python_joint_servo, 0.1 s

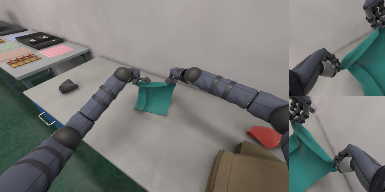R joints 77 37 -82 81 38 -44 47, 739 -164 955, 36 1 -93, 90 24 35, 0, tips 16 38 125, 21 54 126, 4 53 126, -12 47 122, -28 49 110. L joints 55 9 -41 76 13 -63 25, 739 47 957, 36 -1 -93, -91 24 -35, 1, tips 14 -41 123, 21 -57 125, 4 -56 126, -12 -50 122, -27 -52 109. Torso joints 670. Base. Head 0 42. Camera 134 -1 1388, 74 0 -67, 0 -100 0
right.servo_j([1.349, 0.637, -1.430, 1.411, 0.668, -0.767, 0.813])
right.gripper.move(0.000)
right.move_thumb(0.016, 0.038, 0.125)
right.move_index(0.021, 0.054, 0.126)
right.move_middle(0.004, 0.053, 0.126)
right.move_ring(-0.012, 0.047, 0.122)
right.move_little(-0.028, 0.049, 0.110)
left.servo_j([0.957, 0.160, -0.713, 1.320, 0.235, -1.091, 0.441])
left.gripper.move(0.001)
left.move_thumb(0.014, -0.041, 0.123)
left.move_index(0.021, -0.057, 0.125)
left.move_middle(0.004, -0.056, 0.126)
left.move_ring(-0.012, -0.050, 0.122)
left.move_little(-0.027, -0.052, 0.109)
torso.move(0.670)
base.move(0.000, 0.000, 0.000)
head.move(-0.001, 0.731)

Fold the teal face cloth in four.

right.servo_j([1.391, 0.622, -1.444, 1.449, 0.644, -0.808, 0.863])
right.move_thumb(0.017, 0.056, 0.118)
right.move_index(0.020, 0.041, 0.122)
right.move_middle(0.004, 0.048, 0.123)
right.move_ring(-0.012, 0.048, 0.122)
left.servo_j([0.965, 0.203, -0.694, 1.386, 0.256, -1.125, 0.421])
left.gripper.move(0.000)
left.move_thumb(0.017, -0.053, 0.118)
left.move_index(0.020, -0.048, 0.123)
left.move_middle(0.004, -0.051, 0.123)
